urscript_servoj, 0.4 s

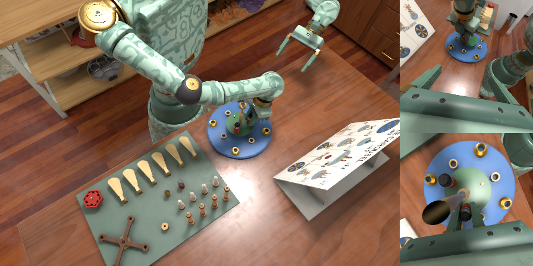R joints 72 -4 -94 55 -142 109 -32, 459 0 829, -13 -21 -97, -86 51 1, 20. L joints 49 59 -53 87 -86 86 70, 454 255 945, -6 -77 -63, -100 9 0, 110. Torso joints 363. Base. Camera 716 -517 1765, -35 33 -88, 75 66 -5
servoj([1.2532, -0.0756, -1.6450, 0.9675, -2.4867, 1.8983, -0.5506]) # right
rq_move(208) # right
servoj([0.8487, 1.0245, -0.9305, 1.5148, -1.5061, 1.5043, 1.2251]) # left
rq_move(0) # left
set_torso([0.363])
set_base([0.000, 0.000, 0.0000])

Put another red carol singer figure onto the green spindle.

servoj([1.2543, -0.0753, -1.6430, 0.9606, -2.4793, 1.9008, -0.5617]) # right
rq_move(185) # right
